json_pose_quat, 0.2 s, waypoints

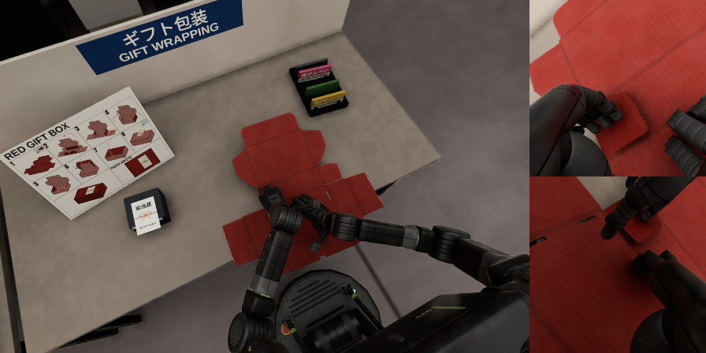R 393 -24 783, -5 -1 -100, 97 24 -5, 96, tips 15 -37 106, 21 130 107, 4 131 107, -13 130 104, -31 125 83. L 494 51 818, 0 -5 -100, -100 9 0, 68, tips 15 -5 124, 22 -89 126, 4 -89 125, -12 -89 122, -28 -90 109. Base. Camera 233 237 1818, 34 -18 -92, -44 -90 1
{"right": {"position": [0.393, -0.024, 0.783], "rotation": [0.017, -0.615, -0.788, 0.018], "gripper": 0.096, "thumb": [0.015, -0.037, 0.106], "index": [0.021, 0.130, 0.107], "middle": [0.004, 0.131, 0.107], "ring": [-0.013, 0.130, 0.104], "little": [-0.031, 0.125, 0.083]}, "left": {"position": [0.494, 0.051, 0.818], "rotation": [0.019, 0.674, -0.738, 0.019], "gripper": 0.068, "thumb": [0.015, -0.005, 0.124], "index": [0.022, -0.089, 0.126], "middle": [0.004, -0.089, 0.125], "ring": [-0.012, -0.089, 0.122], "little": [-0.028, -0.090, 0.109]}, "base": [0.000, 0.000, 0.000]}

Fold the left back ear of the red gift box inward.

{"right": {"position": [0.389, -0.026, 0.775], "rotation": [0.030, -0.616, -0.787, 0.035], "thumb": [0.015, -0.036, 0.106], "middle": [0.005, 0.121, 0.113], "little": [-0.031, 0.125, 0.084]}, "left": {"position": [0.494, 0.052, 0.818], "little": [-0.028, -0.091, 0.109]}}
